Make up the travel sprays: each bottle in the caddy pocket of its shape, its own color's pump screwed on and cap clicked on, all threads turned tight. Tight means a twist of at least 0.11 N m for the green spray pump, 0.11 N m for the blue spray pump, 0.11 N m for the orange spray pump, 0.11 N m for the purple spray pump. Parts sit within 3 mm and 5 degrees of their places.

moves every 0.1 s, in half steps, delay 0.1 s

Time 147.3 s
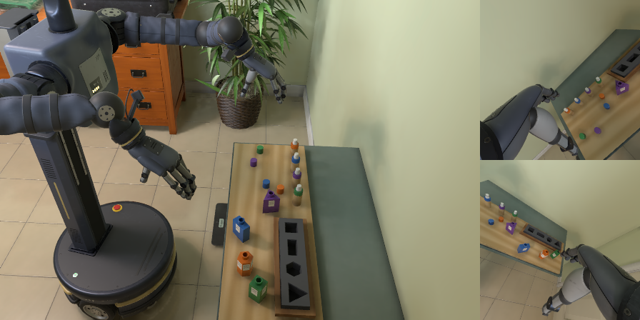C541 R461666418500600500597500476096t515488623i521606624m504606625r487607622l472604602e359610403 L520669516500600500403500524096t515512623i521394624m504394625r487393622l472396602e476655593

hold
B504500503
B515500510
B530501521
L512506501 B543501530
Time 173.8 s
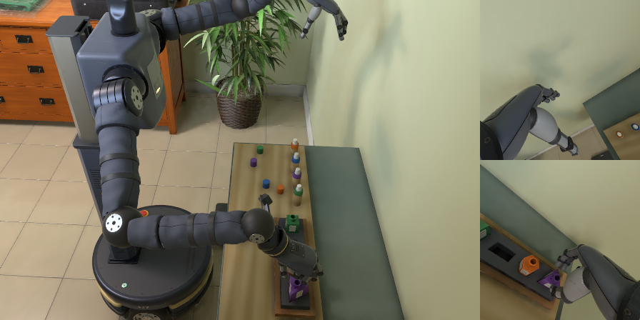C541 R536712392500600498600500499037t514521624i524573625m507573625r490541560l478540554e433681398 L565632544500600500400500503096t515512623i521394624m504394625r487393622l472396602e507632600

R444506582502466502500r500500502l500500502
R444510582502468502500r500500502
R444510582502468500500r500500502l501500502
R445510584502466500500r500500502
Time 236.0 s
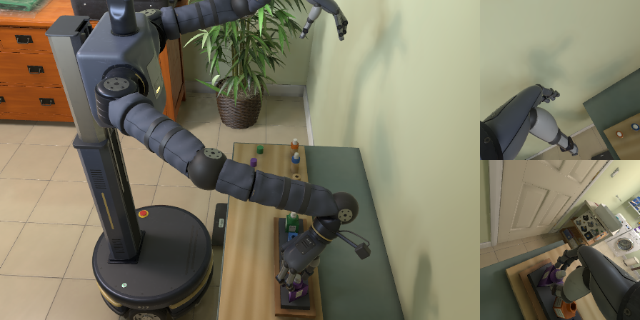C541 R539718387500600500416500446032t515524624i524570625m506571625r490542561l478539555e482652415 L565632544500600500400500503096t515512623i521394624m504394625r487393622l472396602e507631601

R498500500500420500500r500498503l500501503
R498500500500416500500r500500502l500500502
R498500500500416500500r500500502e434478453
R498500502500416500500l500500501
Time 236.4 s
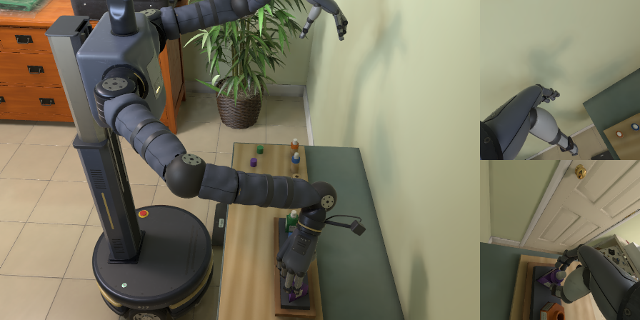C541 R538718387500600500462500407032t515523624i524570625m507571625r490540565l478539558e469648404 L565632544500600500400500503096t515512623i521394624m504394625r487393622l472396602e507631601

R498500502500416500500
R500498502500416500500
R500498500502416500500
R498500500502416500500
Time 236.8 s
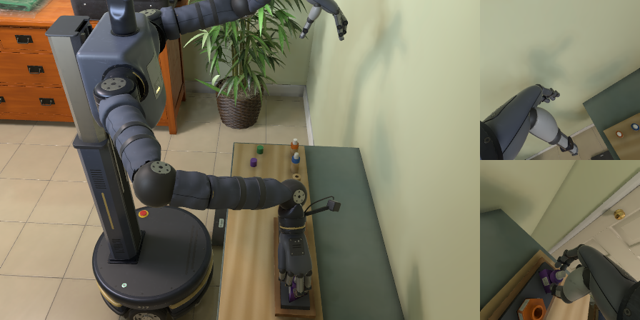C541 R539718388499600499526500403032t515523624i524570625m507571625r490540566l478540559e454647396 L565632544500600500400500503096t515512623i521394624m504394625r487393622l472396602e507631601

R498500500500416498500
R498500500500416498500
R500500498500418500500
R500500498502424500500
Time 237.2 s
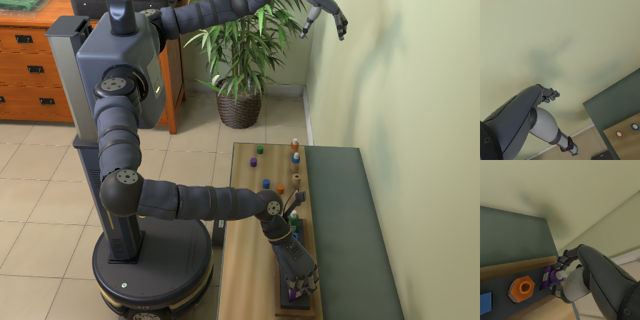C541 R538718388500600499579500439032t515523624i524570625m507571625r490540566l478540559e441648392 L565632544500600500400500503096t515512623i521394624m504394625r487393622l472396602e507631601

R500500498502430500500e481494496 Le500500500
R500500498502434500500
R502498498500438500500
R500500498500440500500
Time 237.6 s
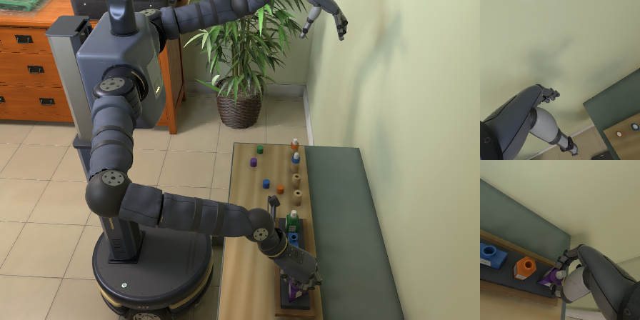C541 R538718387500600500599500487032t515523624i524570625m507571625r490540566l478540559e438647391 L565632544500600500400500503096t515512623i521394624m504394625r487393622l472396602e507631601

R500500498500438500500
R500500500500438500500m500499500
R502498502500444498500t500504500i500495500m500495500
R500498502500454498500
